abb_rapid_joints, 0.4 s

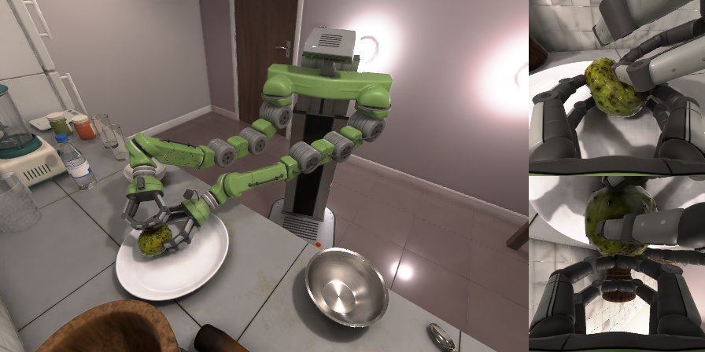R joints 31 58 24 41 83 -104 -106, 775 -389 99, 74 45 -50, -53 85 -1, 0, tips 19 -8 130, 18 7 130, -18 5 129, -18 -5 129. L joints -43 70 10 16 147 24 -69, 749 -378 47, 81 -54 -23, -56 -83 0, 82, tips 19 48 147, 18 -50 147, -18 -38 147, -18 53 147. Torso joints 452. Camera 1094 2 612, -76 -19 -62, -26 97 3
T_ROB_R: MoveAbsJ [30.9,57.7,24.2,41.4,83.1,-104.2,-106.2], vmax, fine, tool0;
T_ROB_R: g_MoveTo 0.0;
T_ROB_R: Set_thumb [18.8,-8.3,129.9];
T_ROB_R: Set_index [18.4,7.3,130.3];
T_ROB_R: Set_middle [-18.4,5.3,128.9];
T_ROB_R: Set_ring [-18.4,-5.1,129.2];
T_ROB_L: MoveAbsJ [-43.3,69.7,9.9,15.9,147.4,24.2,-69.1], vmax, fine, tool0;
T_ROB_L: g_MoveTo 82.1;
T_ROB_L: Set_thumb [18.6,47.9,147.0];
T_ROB_L: Set_index [18.4,-50.2,146.7];
T_ROB_L: Set_middle [-18.4,-38.2,146.7];
T_ROB_L: Set_ring [-18.4,52.8,146.7];
Set_torso [452.3];

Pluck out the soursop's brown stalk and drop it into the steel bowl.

T_ROB_R: MoveAbsJ [30.8,58.3,24.3,41.2,83.0,-104.2,-106.0], vmax, fine, tool0;
T_ROB_R: g_MoveTo 0.6;
T_ROB_R: Set_thumb [18.6,2.7,121.6];
T_ROB_R: Set_index [18.4,-12.4,115.6];
T_ROB_R: Set_middle [-18.4,-11.7,116.9];
T_ROB_R: Set_ring [-18.4,12.8,116.3];
T_ROB_L: MoveAbsJ [-43.4,69.3,10.3,15.9,147.2,24.4,-69.3], vmax, fine, tool0;
T_ROB_L: g_MoveTo 67.4;
T_ROB_L: Set_thumb [17.1,35.8,145.9];
T_ROB_L: Set_index [20.4,-26.2,144.7];
T_ROB_L: Set_middle [-16.4,-21.0,143.7];
T_ROB_L: Set_ring [-16.4,31.2,146.0];
